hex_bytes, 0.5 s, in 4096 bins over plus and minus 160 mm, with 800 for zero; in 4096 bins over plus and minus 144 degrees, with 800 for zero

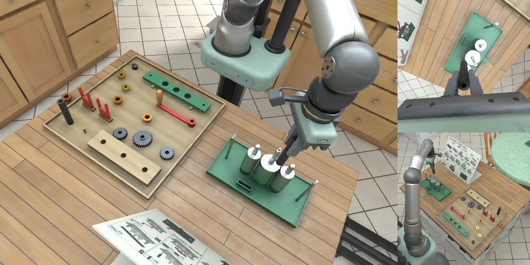R 256 469 317, -1 100 1, -2 -1 100, 19. Base. Camera 718, 8 81 58, 99 -10 0

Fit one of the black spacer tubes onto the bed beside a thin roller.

3816818A9800800800FED800800800
